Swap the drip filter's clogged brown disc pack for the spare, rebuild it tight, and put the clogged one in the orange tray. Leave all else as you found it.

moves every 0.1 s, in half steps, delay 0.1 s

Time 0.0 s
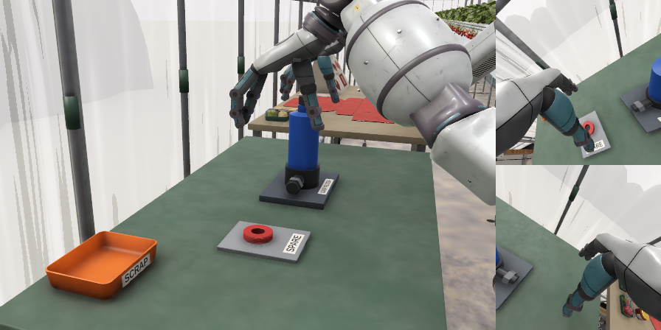C518 R546557577500600500405500531119t521486652i530630654m506630655e657558623 L516550462500600500595500469119t522514652i530370654m506370654e591557372

hold
B495500500
B483500500
B467500500
B453500499
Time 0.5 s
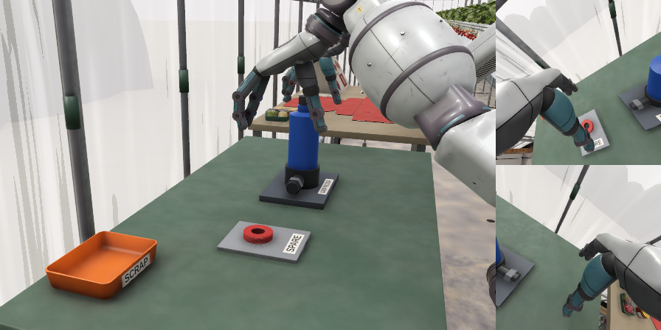C518 R549559576500600499405501531119t521486652i530630654m506630655e659558623 L519551461500600500595500469119t522514652i530370654m506370654e594557371

B446500499
B448500499
B456500500
B471500500
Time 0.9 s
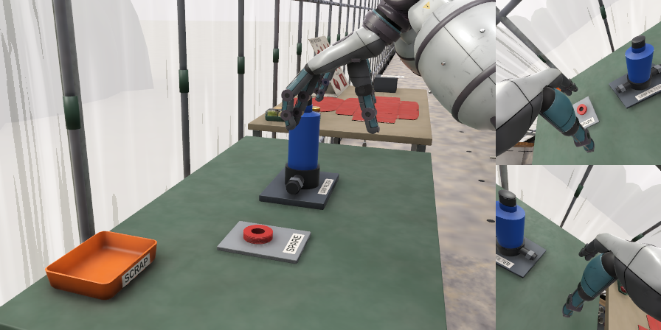C518 R572557569499600500405499531119t521486652i530630654m506630655e679558616 L542549454499600500595501469119t522514652i530370654m506370654e613557365

B488500500
hold
hold
hold
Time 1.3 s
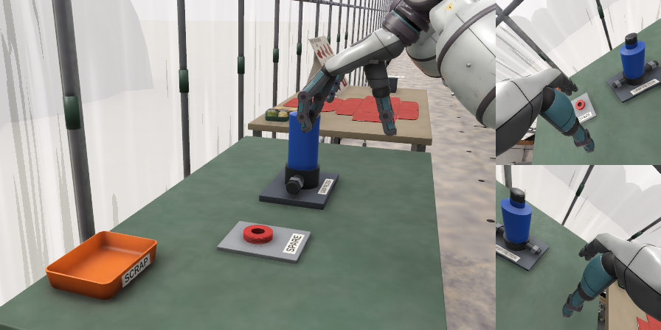C518 R576557567499600500405500531119t521486652i530630654m506630655e687558614 L545550453499600500595501469119t522514652i530370654m506370654e621557362

hold
hold
hold
hold
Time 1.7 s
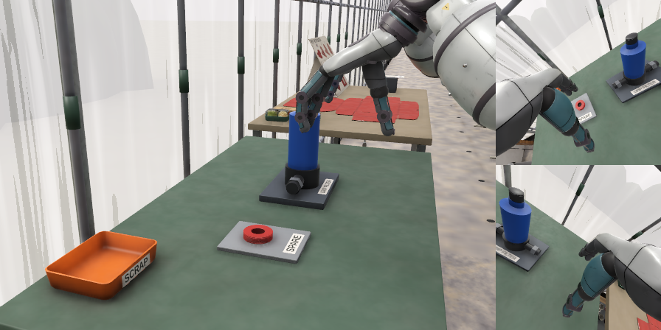C518 R576557567500600500405500531119t521486652i530630654m506630655e686558614 L546550453499600500595501469119t522514652i530370654m506370654e620557362

hold
hold
hold
R500498500 L500498500
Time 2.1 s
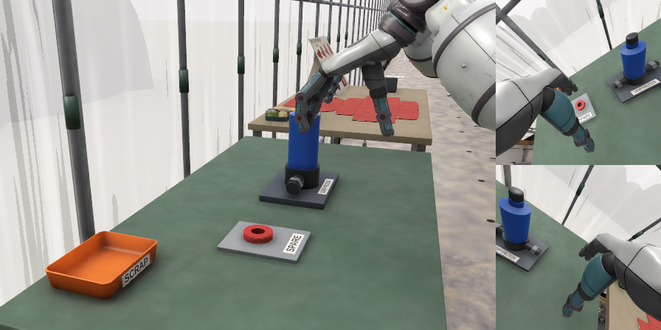C518 R576557567500600500405500531119t521486652i530630654m506630655e686558614 L545550453500600500595500469119t522514652i530370654m506370654e620557362

R500498500e494504501 L500498500e494504501
R500498500e490510502 L500498500e490510502
Re486518503 Le484516503
R498496500e480520502 Le481518506
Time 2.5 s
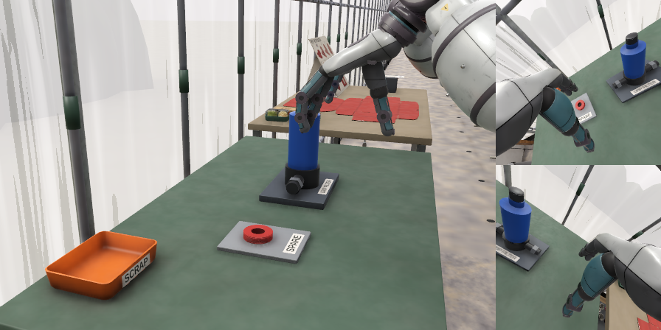C518 R576557567500600500405500531119t521486652i530630654m506630655e686559614 L545550453500600500595500469119t522514652i530370654m506370654e619558362

Re476524503 Le477522507
Re474526504 Le473524508
Re472530504 Le472526510
Re470530503 Le470526511
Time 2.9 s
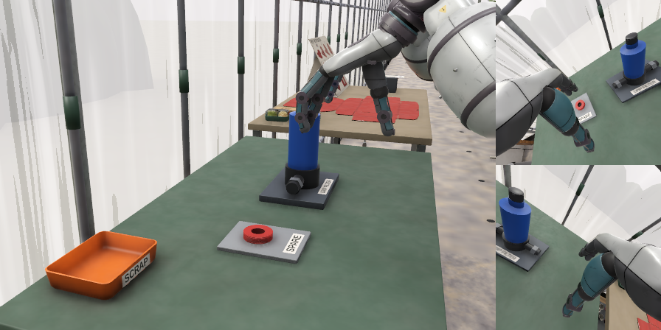C518 R576557567500600500405500531119t521486652i530630654m506630655e681564615 L545550453499600500595500469119t522514652i530370654m506370654e615563364

Re470528503 Le470526511
Re470528503 Le470526511
Re470526503 Le472524512
R500500500e472524502 L500500500e474522512
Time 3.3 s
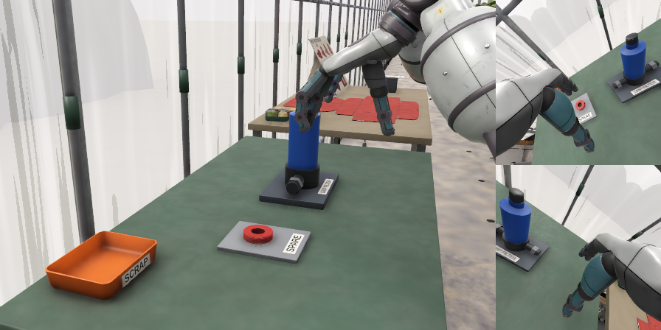C518 R576557567500600500405500531119t521486652i530630654m506630655e675570615 L545550453499600500595500469119t522514652i530370654m506370654e609569366

Re476522501 Le475520510
Re478520501 Le479518509
R500500500e482516502 L500502500e483514508
R500502500e486512501 Le487510505
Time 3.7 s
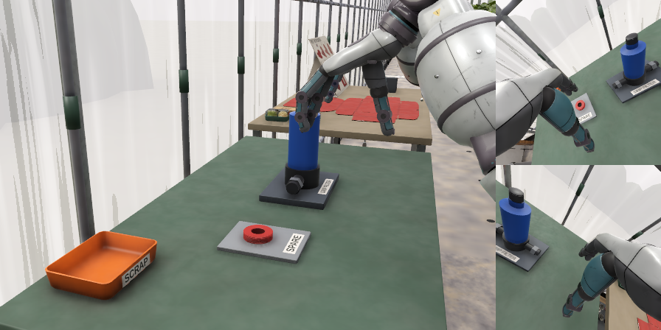C518 R576557567500600500405500531119t521486652i530630654m506630655e670575616 L545549453499600500595501469119t522514652i530370654m506370654e604573368

Re492508502
hold
hold
hold
hold
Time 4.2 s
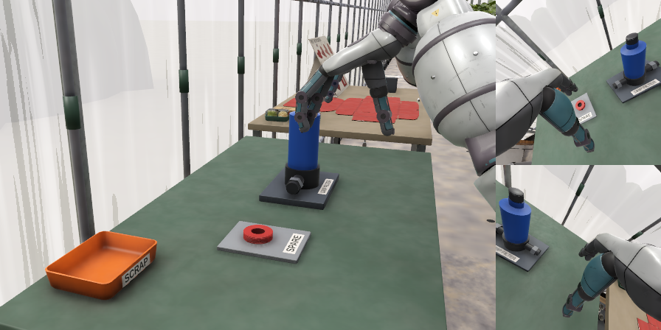C518 R576557567500600500405500531119t521486652i530630654m506630655e668577616 L545550453499600500595501469119t522514652i530370654m506370654e602574369

hold
Li501500500
Li502500500m501500500
Li503500500m503500500
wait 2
Li501500500
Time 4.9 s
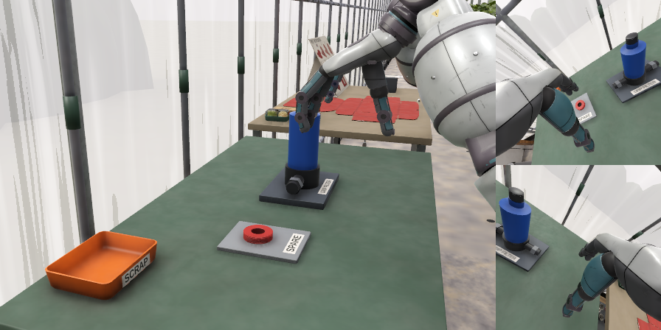C518 R576557567500600500405500531119t521486652i530630654m506630655e668577616 L545550453500600500595500469119t522514652i533371654m508370654e602574369

hold
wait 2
Le501480477
Le501462459
Le502456454
